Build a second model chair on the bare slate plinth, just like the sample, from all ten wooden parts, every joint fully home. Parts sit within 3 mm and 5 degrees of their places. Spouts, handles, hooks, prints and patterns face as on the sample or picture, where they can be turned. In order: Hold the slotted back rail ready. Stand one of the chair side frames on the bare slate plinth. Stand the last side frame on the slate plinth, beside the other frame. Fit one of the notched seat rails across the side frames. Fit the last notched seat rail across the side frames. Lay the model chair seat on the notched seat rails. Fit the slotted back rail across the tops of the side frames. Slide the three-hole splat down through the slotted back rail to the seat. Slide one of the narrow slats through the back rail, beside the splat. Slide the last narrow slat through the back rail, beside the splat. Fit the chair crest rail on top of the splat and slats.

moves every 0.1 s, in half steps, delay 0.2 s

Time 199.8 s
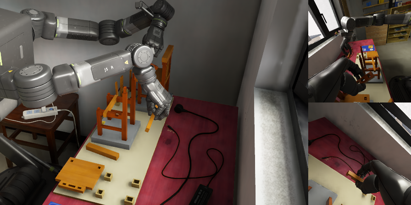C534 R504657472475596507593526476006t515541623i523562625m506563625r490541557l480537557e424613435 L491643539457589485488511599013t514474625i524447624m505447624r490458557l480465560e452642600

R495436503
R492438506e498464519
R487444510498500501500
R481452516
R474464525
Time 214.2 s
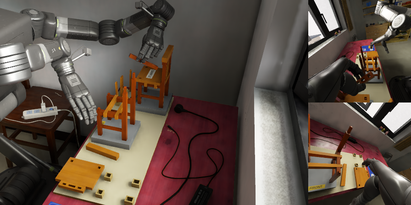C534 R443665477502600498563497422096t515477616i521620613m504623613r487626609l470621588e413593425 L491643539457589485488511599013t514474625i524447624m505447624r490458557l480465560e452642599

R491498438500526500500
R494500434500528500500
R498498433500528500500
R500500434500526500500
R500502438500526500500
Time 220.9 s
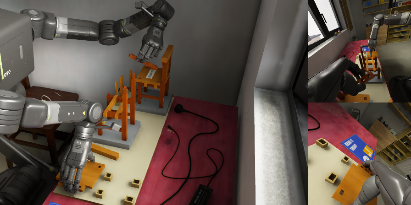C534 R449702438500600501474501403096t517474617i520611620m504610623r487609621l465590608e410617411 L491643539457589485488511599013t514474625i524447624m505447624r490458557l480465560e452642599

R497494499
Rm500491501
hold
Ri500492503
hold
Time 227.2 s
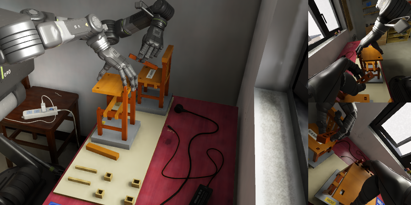C534 R472651503496599490598502479096t517475617i520612620m504610623r487610620l465589609e417586442 L491643539457589485488511599013t514474625i524447624m505447624r490458557l480465560e452642599

R496508495t495510504
hold
hold
hold
hold
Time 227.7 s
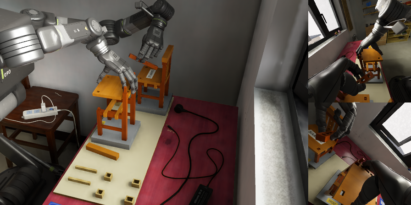C534 R472653503496600494598502479096t515474617i520611620m504610623r487610620l464587609e417588439 L491643539457589485488511599013t514474625i524447624m505447624r490458557l480465560e452642599

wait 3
R497514497500502504500
R497522497499502507500
R497528499498502510500
R497526499498502510500
R497526497499502507500
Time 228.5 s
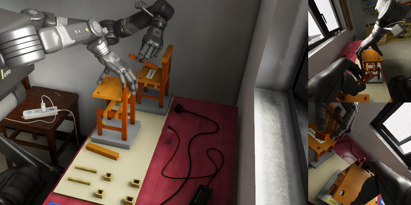C534 R472654503495600493598503479096t515475617i520612620m504610623r487610620l464587609e418589440 L491643539457589485488511599013t514474625i524447624m505447624r490458557l480465560e452642599

R495526498
R495526498500502504500e508512507
R495526498e504506505
R497518497
hold
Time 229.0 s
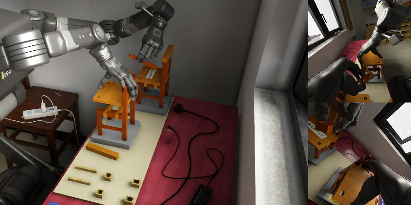C534 R472660503491599491597507478096t514475617i520612620m504610623r487610620l464587609e420592442 L491643539457589485488511599013t514474625i524447624m505447624r490458557l480465560e452642599

hold
hold
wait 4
R496514495
R496522495
R495528498501500502500
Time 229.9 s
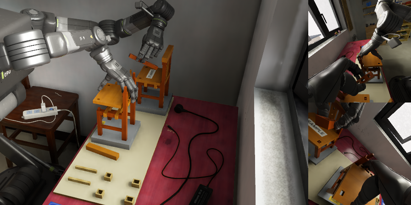C534 R472662503491599491597507477096t514475617i520611620m504610623r487610620l464587609e420592442 L491643539457589485488511599013t514474625i524447624m505447624r490458557l480465560e452642599

R495526498
R494518496
hold
R497506497
hold
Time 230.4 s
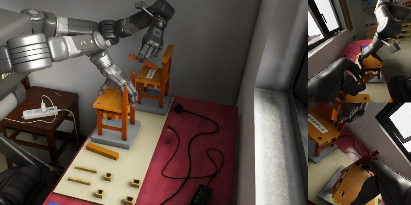C534 R472666503491599491597507478096t514475617i520611620m504610623r487610620l464587609e421594442 L491643539457589485488511599013t514474625i524447624m505447624r490458557l480465560e452642599

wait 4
R497510497
R497516497
R497518497
R495518498
hold
hold
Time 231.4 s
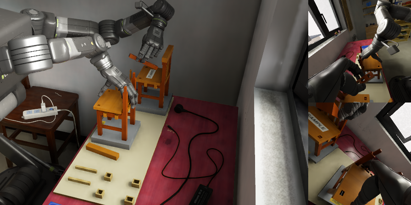C534 R472668503491599491597507478096t514475617i520611620m504610623r487610620l464586609e421595442 L491643539457589485488511599013t514474625i524447624m505447624r490458557l480465560e452642599

R497500499t492510503l500498501
Rt490511503l500496501
Rt488511503
Rl501495501
Rt491512503
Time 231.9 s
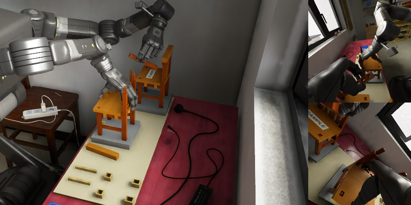C534 R472670503490599492597508477096t512475617i520611620m504610623r487609620l464584610e422596443 L491642539457589485488511599013t514474625i524447624m505447624r490458557l480465560e452642599

Rt498512505i500496502m500493501r500496501l501497501
hold
hold
hold
R493506499501500497500
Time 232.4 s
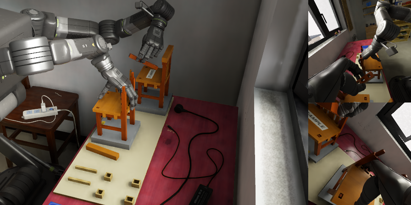C534 R472669503490599491597508477096t503478617i520608622m504606624r487607621l465580611e422596443 L491643539457589485488511599013t514474625i524447624m505447624r490458557l480465560e452642599

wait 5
Rt501504502i500499500m500497500r500499500
Rt499500500i500500501m500501500r500501500
Rt500499499i500501499m500501499l500501500
Rt500498499i500501499m500502499r500502500l501499500
Ri500501498m500502498r500502499l500501500
Rt501496498i500503498m500502498r500503498l500501500
Rt505495496i500511493m500510494r500508495l500511497
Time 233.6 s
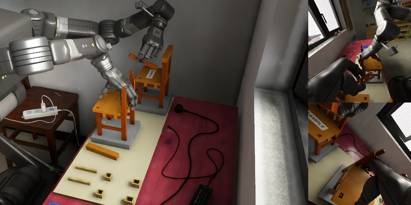C534 R472670503490599491597508477096t502476616i520610621m504609623r487608621l465581611e422596443 L491643539457589485488511599013t514474625i524447624m505447624r490458557l480465560e452642599

Rt513491493i501516488m500512492r501513491l504526489
Rt509496497i501512492m500513492r501509493l507533482
Rt511499500i501504498m500505497r500507495l506527482
Rt504503501i500497503m500501500l504513489
Rt501503501l501505495
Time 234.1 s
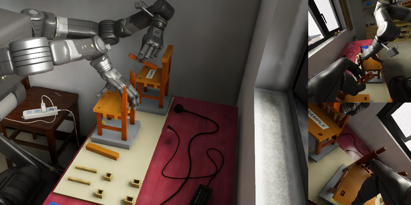C534 R472670503490599491597507477096t512467611i521625611m504622614r488621613l468606602e422596443 L491643539457589485488511599013t514474625i524447624m505447624r490458557l480465560e452642599

Rt499502501
hold
hold
hold
hold
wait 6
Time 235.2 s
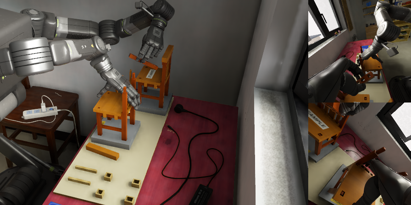C534 R472670503490599492597507477096t515471613i521622613m504623614r487623611l472618591e422596442 L491643539457589485488511599013t514474625i524447624m505447624r490458557l480465560e452642599

R498472496
R497444495 L497496497499498498500
R500430491502498495500e481466487 L492484484502488495500
R500434487504494489500e475466474 L490474469507474492500
R502434479509490481500 L489468461508468490500
R505436473511488475500 L490470459508468490500
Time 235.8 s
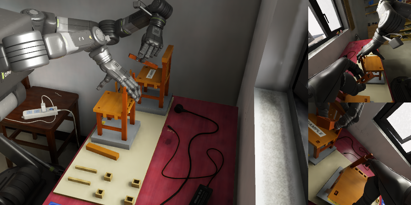C534 R472659502493599492598505478096t515471613i521622613m504623614r487623611l472618591e419592441 L490641537460590483482510598013t514474625i524447624m505447624r490458557l480465560e452642600

R509444467512486473500 L490472459509470491500
R512454464513484472500 L490476459511468490500
R514468458513486472500 L491482458511468490500
R516480453513486472500 L491488456509468491500
R519492447513486470500e461530430 L489492452509468491500
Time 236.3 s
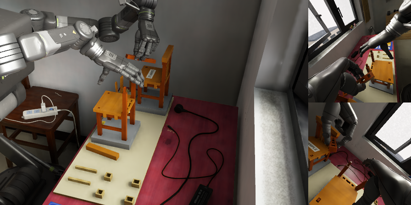C534 R476645494517598504598483490096t515471613i521622613m504623614r487623611l472618591e410588425 L489634526474595482454504589013t514474625i524447624m505447624r490458557l480465560e452639601

R522502443511486471500e462542432 L488496450510470493500
R523508441513484472500e462560432 L488496450513470494500
R524514438513484472500e457568432 L489498452513468494500
R524514438513486470500 L489496452511468495500
R523514441513486470500 L489498452512468497500
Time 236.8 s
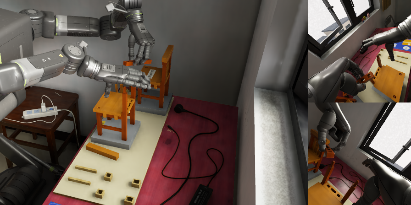C534 R483644480541589519591458500096t515471613i521622613m504623614r487623611l472618591e400598407 L487633513485598486431499572013t514474625i524447624m505447624r490458557l480465560e454635596

R525510440513486470500 L491494451514468496500
R523512445512488474500 L492498453514470496500
R513508465508492483500 L490498454513470499500
R504502489 L490498454513468499500e504462437
L491498458513470499500e500454438
